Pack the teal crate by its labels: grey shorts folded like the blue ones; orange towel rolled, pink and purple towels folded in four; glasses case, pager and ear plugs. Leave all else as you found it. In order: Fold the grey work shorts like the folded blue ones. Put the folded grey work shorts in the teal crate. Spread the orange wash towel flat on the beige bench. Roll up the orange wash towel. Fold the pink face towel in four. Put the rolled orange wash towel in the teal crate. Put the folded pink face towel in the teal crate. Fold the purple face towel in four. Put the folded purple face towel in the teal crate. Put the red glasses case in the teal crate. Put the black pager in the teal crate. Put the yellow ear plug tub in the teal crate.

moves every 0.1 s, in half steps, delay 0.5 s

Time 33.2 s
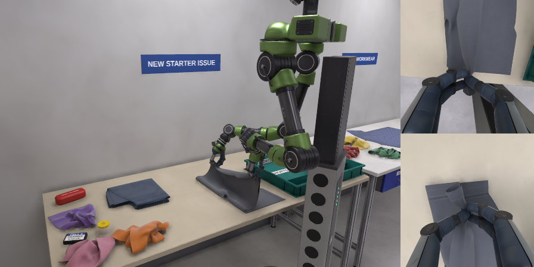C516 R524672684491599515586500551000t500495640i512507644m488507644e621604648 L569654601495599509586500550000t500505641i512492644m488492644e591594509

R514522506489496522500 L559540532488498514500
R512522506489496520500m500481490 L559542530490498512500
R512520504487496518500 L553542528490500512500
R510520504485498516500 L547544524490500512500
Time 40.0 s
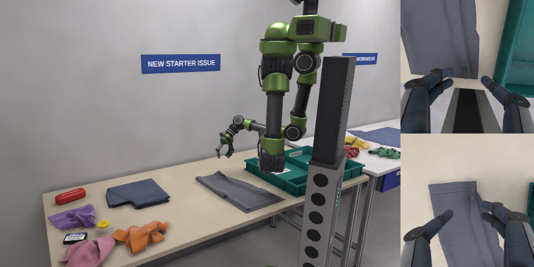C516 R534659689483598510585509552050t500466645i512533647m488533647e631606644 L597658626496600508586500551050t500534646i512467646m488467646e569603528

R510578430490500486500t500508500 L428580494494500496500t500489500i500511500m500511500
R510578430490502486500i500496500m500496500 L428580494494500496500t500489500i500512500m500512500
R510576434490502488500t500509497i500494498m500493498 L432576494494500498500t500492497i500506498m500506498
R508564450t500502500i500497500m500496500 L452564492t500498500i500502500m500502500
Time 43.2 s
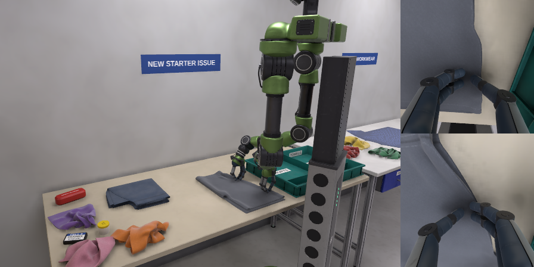C516 R558692678499600500586500551010t500486645i512513647m488513647e638606639 L597692638500600500586500550009t500514645i512488646m488487646e573606549

R478422513510500504500t500496500i500504500m500504500 L491422476506500502500t500504500i500496500m500496500
R465412517514500506500t500490500i500510500m500510500 L481412465508500504500t500510500i500490500m500490500
R459408517514500506500t500496500i500504500m500504500 L477408461508500504500t500504500i500495500m500496500
R457406517514500508500t500489500i500511500m500511500 L475408461508500506500t500511500i500489500m500489500
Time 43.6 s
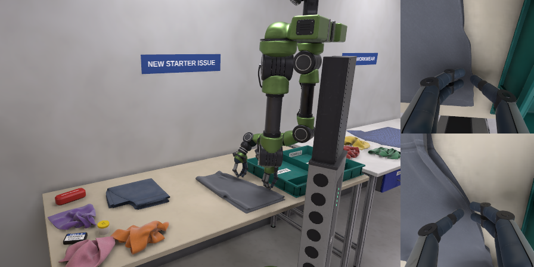C516 R561686680499600500586501550012t500485645i512514647m488514647e641606637 L600686640500600500586500550011t500515646i512487646m488486646e573606549

R457412517514500508500t500490500i500511500m500511500 L475412463508500506500t500510500i500489500m500489500
R470436511i500509500m500509500 L483436473t500509500
R484464505 L491464484
L498486492
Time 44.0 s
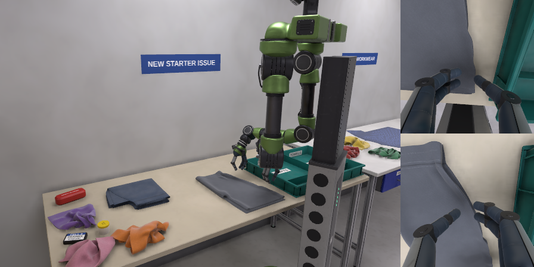C516 R558675682497600505586500551027t500477646i512521647m488521647e642605636 L598674636499600504586499550027t500523646i512479646m488479646e572605542

hold
hold
hold
R502496498 L502496498
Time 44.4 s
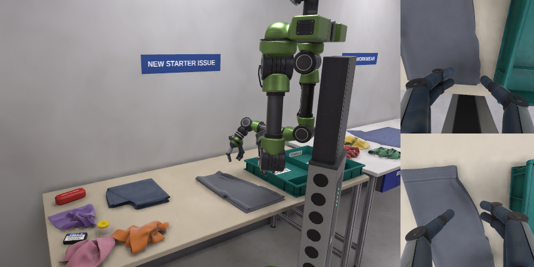C516 R551662685493599512586500551048t500467646i512532647m488532647e641606637 L594662631496600508586500550048t500533646i512468646m488468646e571604533

R502486498e500488500 L502488498e500488500
R502478498e500478500 L502480498e500478500
R502478500e500478500 L500480500e500478500
hold
hold
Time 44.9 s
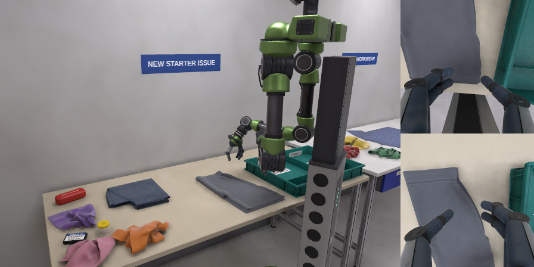C516 R551661685493599512586500551049t500466646i512533647m488533647e640606638 L594661631496600507586500550050t500534646i512467646m488467646e571604532

R500498498
L502498498
hold
hold
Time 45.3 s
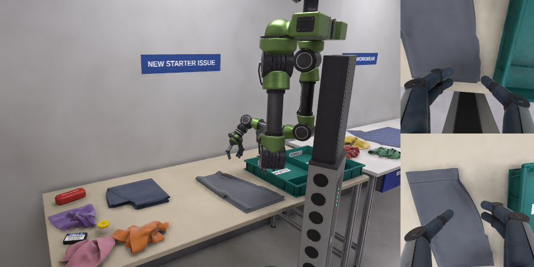C516 R551658685493599512586500551049t500466646i512533647m488533647e640603638 L594658631496600507586500550050t500534646i512467646m488467646e571602532

B500500499
B498498491
B493494477
B489490462
B485487449
B482485440
B480484434
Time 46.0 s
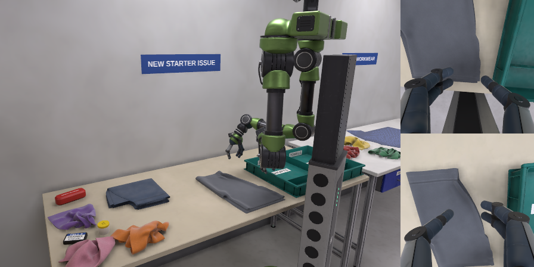C516 R551658685493599512586500550049t500466646i512533647m488533647e640603638 L594658631496600507586500550050t500534646i512467646m488467646e571601532

B480484432
B481485434
B483486440
B486488451
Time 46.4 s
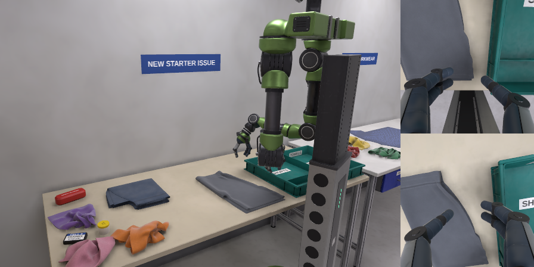C516 R567658693495599513591500541049t500466646i512533647m488533647e652603636 L605658634497600508591500541050t500534646i512467646m488467646e571601538

B490491464
B494495480
hold
hold
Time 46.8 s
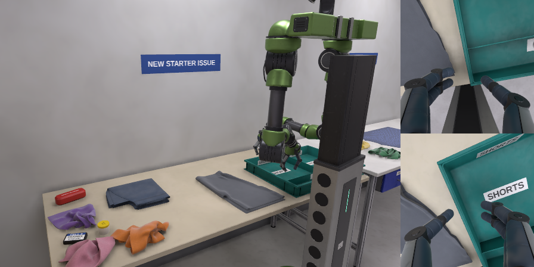C516 R607658702497599513598500519049t500466646i512533647m488533647e677603627 L630658637498600508598500519050t500534646i512467646m488467646e575601552

hold
hold
hold
hold
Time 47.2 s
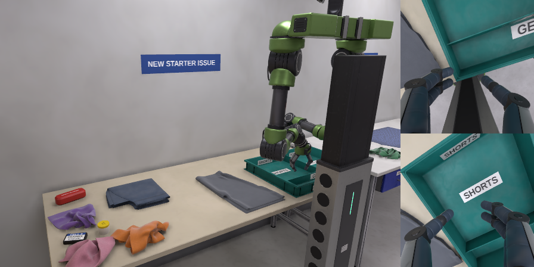C516 R623658703498599514599501510049t500466646i512533647m488533647e684603623 L640658636499600508600500510050t500534646i512467646m488467646e577601556

hold
hold
hold
R494502496504486496500t500499500i500501500m500501500 L463504517504502506500t500501500i500499500m500499500
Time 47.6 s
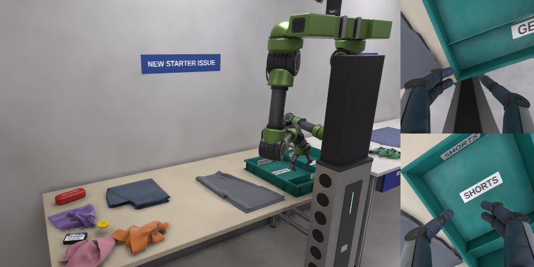C516 R622658704499599514599500510049t500466646i512533647m488533647e684603623 L639658636499600508600500510050t500534646i512467646m488467646e577601556

R490506492506472492500t500498500i500502500m500502500 L429508536506506512500t500502500i500498500m500498500
R486508490508462490500 L402512547507508516500
R482508487508458490500t500497500i500503500m500503500 L392512549507510518500t500502500i500498500m500498500
R480508487508456490500t500498500i500502500m500502500 L389512542507510518500
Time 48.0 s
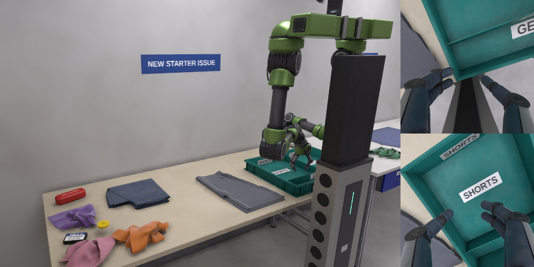C516 R622658704498599514599500510049t500466646i512533647m488533647e684603623 L639658636499600508600500510050t500534646i512467646m488467646e577601556

R480508485508454490500t500498500i500502500m500502500 L387510536505512516500t500502500i500498500m500498500
R480508485508454490500 L387510526503512516500
R481506483508454492500t500498500i500502500m500502500 L389510520504512514500t500503500i500497500m500497500
R479506483506456492500i500502500m500502500 L391510514502512512500t500502500
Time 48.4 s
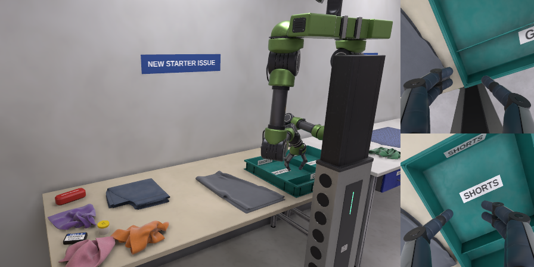C516 R621659703500599517597496524053t500465646i512534647m488534647e683603625 L628659642494599511600506507053t500536646i512466646m488465646e580601555

R477506483506454494500t500497500i500503500m500503500 L394508509502512512500t500502500i500497500
R477506481506454494500t500498500i500502500 L396508503500512510500
R477506481506454494500t500498500i500502500m500502500 L398508497500514508500t500502500i500498500m500498500
R477504479504454494500 L400506491500514506500
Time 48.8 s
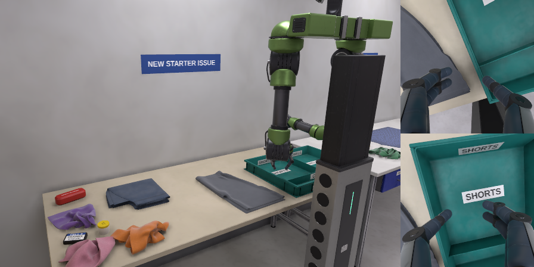C516 R617660701501598522587489548056t500463645i512536647m488536647e682603627 L610661648486598515599514501057t500537646i512464646m488464646e584601555

R475504477504454496500t500498500i500502500m500502500 L404506485500514504500t500502500i500498500m500497500
R475504475502454496500i500502500 L409506479500512502500t500502500
R475504475502454498500t500498500i500503500m500503500 L413506475500512502500t500502500i500498500m500498500
R475504473502454498500i500502500m500502500 L417504469500512500500t500502500
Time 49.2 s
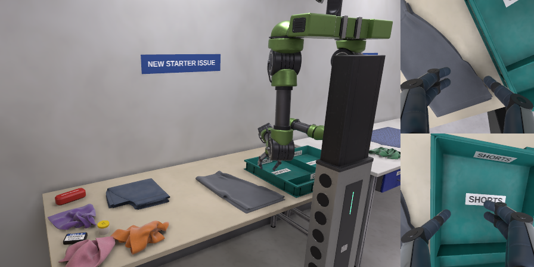C516 R614661699499597525574484565061t500460645i512538647m488538647e681603628 L595662650483597517598518495061t500539646i512461646m488462646e586601555

R475504473502454498500t500498500i500502500m500502500 L421504467500512498500t500502500i500498500m500498500
R475502471500454498500 L425504464500512496500
R475504469500454498500t500498500i500502500m500502500 L429504462502514496500t500502500i500498500m500498500
R465512463498458496500 L433512468502520502500
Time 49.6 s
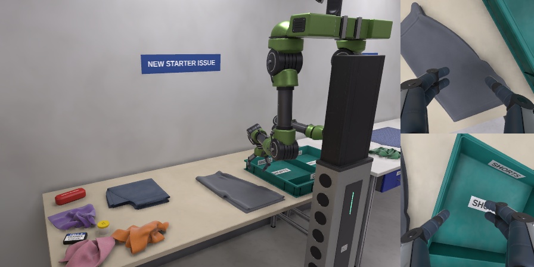C516 R609662695494596527552480583065t500458645i512540647m488540647e679603630 L577664648483597518597520487065t500542646i512460646m488459646e591601556

R455524457498462494500t500498500i500502500m500502500 L437522478500526510500t500502500i500498500m500498500
R448530452498464492500 L438528486499532516500
R446534450498466492500t500498500i500502500m500502500 L440530488497534516500t500502500i500498500m500498500
R446534446498466492500 L442530486495536516500t500501500
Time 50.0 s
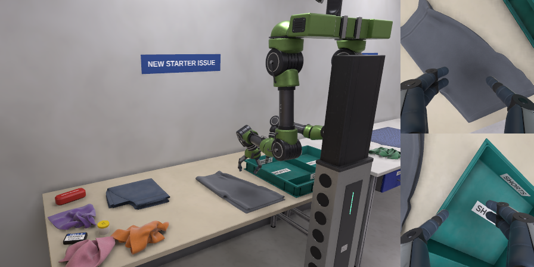C516 R605663691488596526528479594069t500457645i512542647m488542647e677602632 L564665643486597520596518480069t500543646i512458646m488458646e593602558

R448532442498466492500i500502500m500502500 L444530484496538514500t500501500i500498500m500498500
R450530440500466490500t500499500 L449530480494538514500t500501500
R454530436500466490500t500498500 L451528476492538512500t500502500
R456528435500466492500i500501500m500501500 L455526475490538510500i500499500
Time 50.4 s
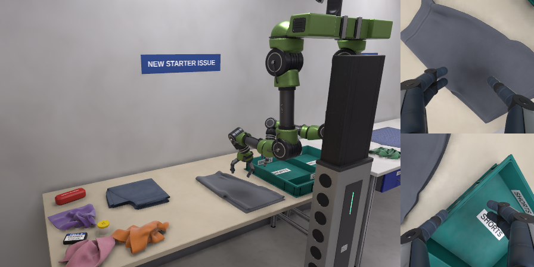C516 R598667684487597522506479597072t500455645i512544647m488544647e672602635 L553668639485596523591523466072t500545646i512456646m488456646e593602561

R458528433498466492500i500502500m500502500 L457526471490540506500i500498500m500498500
R460526431498464492500 L459524469488540504500t500501500
R464524429498464490500t500499500m500502500 L461524467488540502500t500501500i500498500
R466522427500464490500 L465522463486540500500
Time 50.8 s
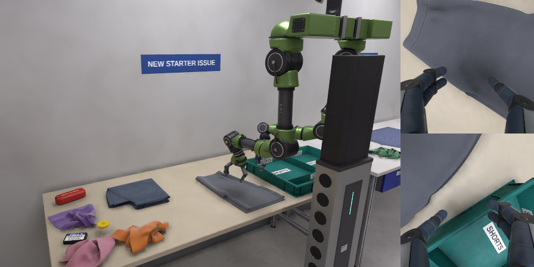C516 R589673675488597519487479597075t500454645i512546647m488546647e665601637 L544673637483595524580528447075t500546646i512455646m488454646e591602565

R470520429500466492500t500499500 L469520463486536500500t500501500
R482514447500476494500 L479514471490526500500
R491508470 L491508484494514500500
hold
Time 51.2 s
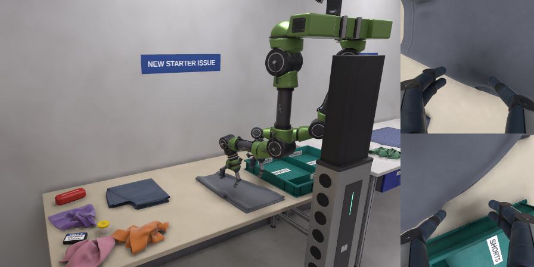C516 R582677666489598517470480593078t500452645i512547647m488547647e660600637 L537677633484596523567527431078t500548646i512453646m488453646e589603568

L502498498
hold
hold
hold
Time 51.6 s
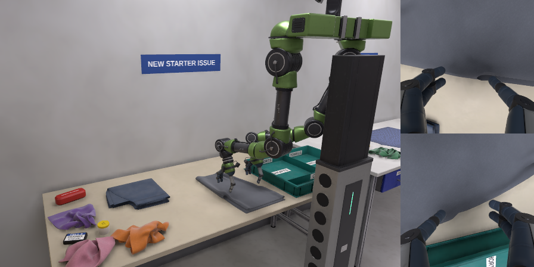C516 R577680655491598516452482586079t500451646i512547647m488548647e653598636 L532681627489598519552522417079t500549646i512452646m488453646e587603570

R502498500
L502498500
R504498502 L502498502
hold
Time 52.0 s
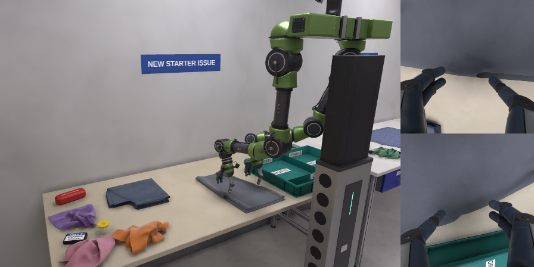C516 R577681653491598515450482585079t500451646i512547647m488548647e652598636 L532681627490598518550521416079t500549646i512452646m488453646e587603571

hold
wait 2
R502520502490500496500 L504520502490500494500
R502540504482500491500 L508540508480500489500
R502556508476500487500 L510556512473500483500
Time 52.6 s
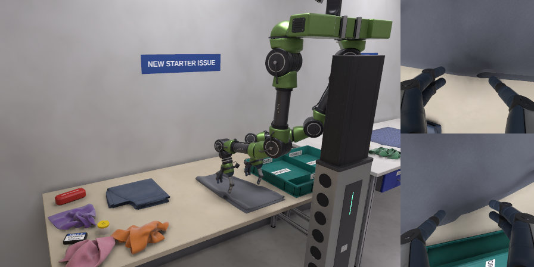C516 R577681654491598515450482585079t500451646i512547647m488548647e652598636 L532681627490598518550521416079t500549646i512452646m488453646e587603571

R504558508476500485500 L510558512471500483500
R504546506482500489500 L508546508478500487500
R506530502 L506532504
R506520498 L506520498
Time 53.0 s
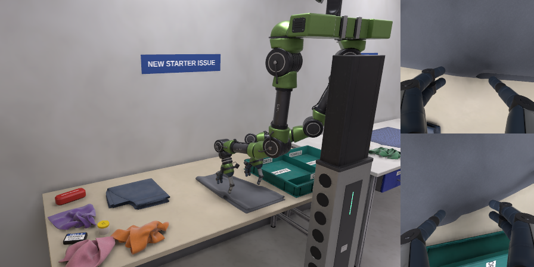C516 R577684654493599511450487585079t500451646i512547647m488548647e649596638 L532684627492599514550516415079t500549646i512452646m488453646e584603574

R506516496 L506516496
hold
hold
R502502500
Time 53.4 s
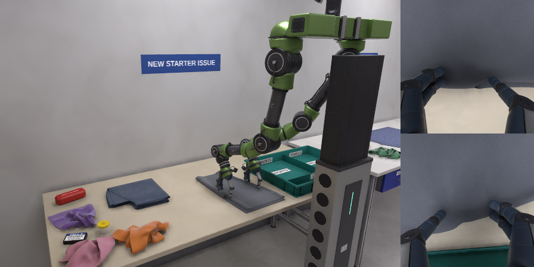C516 R577692655500600501449499586079t500451646i512547647m488548647e637590644 L533692629500600501551501414079t500549646i512452646m488453646e576601583

Rt500503500i500497500m500497500 Lt500497500i500503501m500503501
Rt500510500i500492500m500492500 L502502500t500490499i500508500m500508500
Rt500521498i500484499m500484499 Lt500479498i500516500m500516500
Rt500527495i500479498m500479498 L502502500498500500500t500474496i500521498m500522498
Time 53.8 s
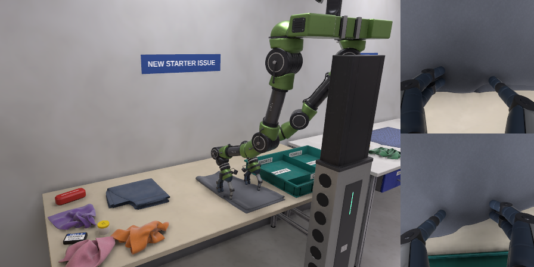C516 R577694655500600500449499586080t500451646i512548647m488548647e635589645 L533694629500600501551501414080t500549646i512452646m488452646e575601584

Rt500519496m500484498 Lt500482497
Rt500510499i500488499m500489499 L502502498t500490499i500513499m500513499
Rt500503501i500493500m500494500 Lt500497501
R502500498t500500502 Lt500499501
